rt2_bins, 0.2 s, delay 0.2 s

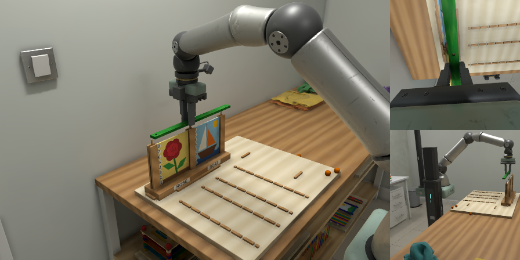R 46 -618 231, 0 0 -100, -2 100 0, 19. Base. Camera 667 26 593, -65 -64 -40, -70 72 -2

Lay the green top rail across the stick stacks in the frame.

0 128 123 124 128 128 128 255 128 128 128
